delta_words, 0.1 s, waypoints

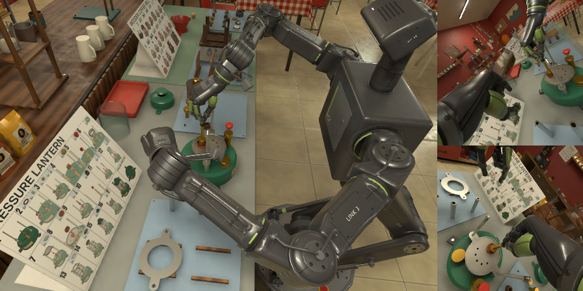R -19 592 707, -3 100 2, -94 -2 -35, 0, tips 14 43 123, 23 50 125, 5 49 124, -10 43 57, -22 42 51. L -106 563 526, -11 92 37, 28 39 -88, 24, tips 15 -20 124, 15 -74 125, 7 -44 74, -10 -40 66, -21 -39 60. Base. Camera 808, 4 71 71, 100 -5 0

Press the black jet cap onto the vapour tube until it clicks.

R left 1 tipaway 0 open 1t501505499i500496499m501498499r500498503l501499503 L left 1 ccw 1 open 1t500500500i500499500m500500500r500500500l501500500 B500500500
